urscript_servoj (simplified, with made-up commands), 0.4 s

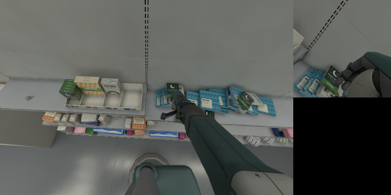R joints -86 7 129 2 0, 81 487 351, 0 10 -99, 8 99 10, 24, tips 15 28 125, 21 66 125, 4 67 126. Torso joints 938. Base. Head 90 62. Camera -59 238 890, 0 47 -88, 100 0 0
servoj([-1.4973, 0.1184, 2.2460, 0.0283, 0.0051])
rq_move(191)
set_thumb([0.015, 0.028, 0.125])
set_index([0.021, 0.066, 0.125])
set_middle([0.004, 0.067, 0.126])
set_torso([0.938])
set_base([0.000, 0.000, 0.0000])
set_head([1.5691, 1.0812])

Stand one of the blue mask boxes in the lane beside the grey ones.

servoj([-1.5001, 0.1175, 2.2468, 0.0282, 0.0064])
rq_move(193)
set_base([0.116, -0.002, -0.0327])
set_head([1.5673, 1.0811])
